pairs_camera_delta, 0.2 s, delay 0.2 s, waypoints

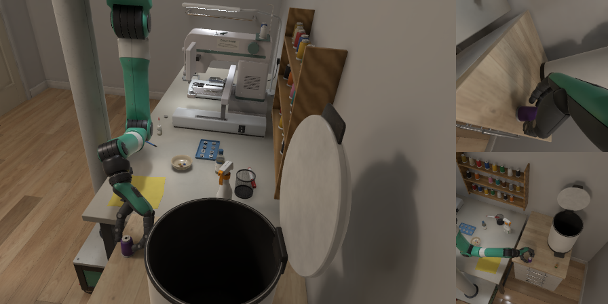R -293 261 917, -28 96 -2, 93 26 -27, 47, tips 21 24 153, 30 91 155, 6 91 155. Camera 793, 7 -83 -56

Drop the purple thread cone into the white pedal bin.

position x=-1 y=+4 z=+1 rotation rx=-0.2 ry=-0.6 rz=-0.4 grip=-13 thumb thumb_x=+0 thumb_y=+7 thumb_z=+0 index index_x=+0 index_y=-7 index_z=+0 middle middle_x=+0 middle_y=-7 middle_z=+0
